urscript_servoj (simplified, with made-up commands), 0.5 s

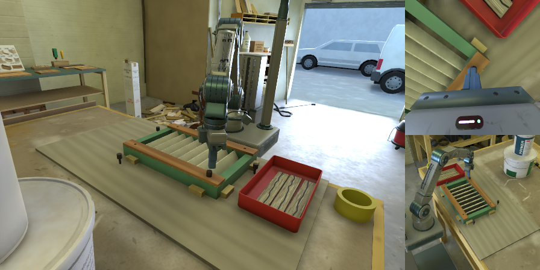R joints -21 33 5 87 -3 60 -107, 575 229 106, 1 0 -100, 73 69 0, 0. Torso joints 502. Base. Camera 1096 547 463, -76 -52 -40, -58 81 4
servoj([-0.3625, 0.5793, 0.0835, 1.5104, -0.0553, 1.0480, -1.8681])
rq_move(255)
set_torso([0.502])
set_base([0.000, 0.000, 0.0000])

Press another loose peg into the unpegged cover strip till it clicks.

servoj([-0.5022, 0.4410, 0.0402, 1.7110, -0.0264, 0.9838, -1.4616])
rq_move(167)
set_base([0.000, 0.000, -0.0001])
